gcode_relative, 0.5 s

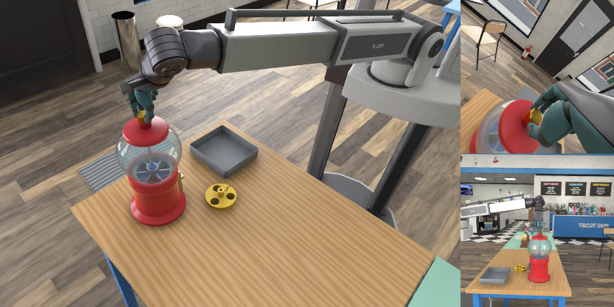R 682 -491 347, 1 0 -100, -34 -94 0, 23, tips 14 29 122, 24 66 123, 6 67 123, -8 29 66, -17 31 57. Base. Camera 1153 -5 835, -65 -34 -68, -49 87 3

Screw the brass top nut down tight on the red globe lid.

G91 G1 X-0.7 Y-0.6 Z-0.1 A0.1 B0.0 C-6.3 S28.3
M100 (thumb) -0.3 -7.4 0.8
M100 (index) 1.2 8.1 1.0
M100 (middle) 0.0 8.0 1.0
M100 (ring) 0.0 -0.1 1.2
